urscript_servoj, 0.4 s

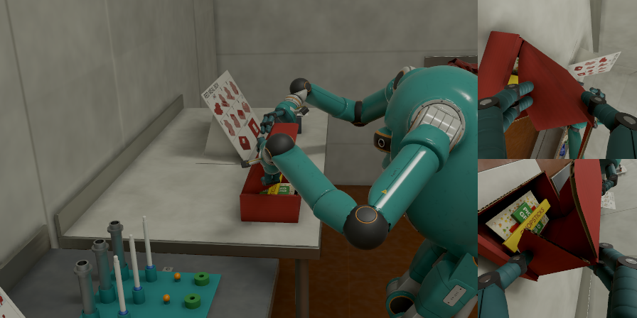R joints 46 55 -8 119 91 -64 -8, 491 -115 974, 31 81 -50, 41 36 84, 70, tips 0 -43 145, 12 45 147, -12 42 146. L joints 49 63 -16 120 -86 55 -14, 489 105 974, 30 -81 -50, 29 -42 86, 68, tips 0 43 145, 12 -42 147, -12 -43 146. Torso joints 424. Base. Camera 261 1567 1548, 19 -92 -35, -98 -18 -5
servoj([0.7942, 0.9658, -0.1413, 2.0784, 1.5839, -1.1104, -0.1394]) # right
rq_move(114) # right
set_thumb([0.000, -0.043, 0.145]) # right
set_index([0.012, 0.045, 0.147]) # right
set_middle([-0.012, 0.042, 0.146]) # right
servoj([0.8526, 1.0947, -0.2851, 2.0913, -1.4990, 0.9541, -0.2465]) # left
rq_move(117) # left
set_thumb([0.000, 0.043, 0.145]) # left
set_index([0.012, -0.042, 0.147]) # left
set_middle([-0.012, -0.043, 0.146]) # left
set_torso([0.424])
set_base([0.000, 0.000, 0.0000])

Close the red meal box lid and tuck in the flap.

servoj([0.8488, 0.9704, -0.2045, 2.0249, 1.6552, -1.2326, -0.6011]) # right
rq_move(120) # right
set_thumb([0.000, -0.042, 0.145]) # right
set_index([0.012, 0.040, 0.147]) # right
set_middle([-0.012, 0.042, 0.147]) # right
servoj([0.9049, 1.0735, -0.3408, 2.0401, -1.4381, 1.0969, -0.7422]) # left
rq_move(118) # left
set_middle([-0.012, -0.041, 0.146]) # left
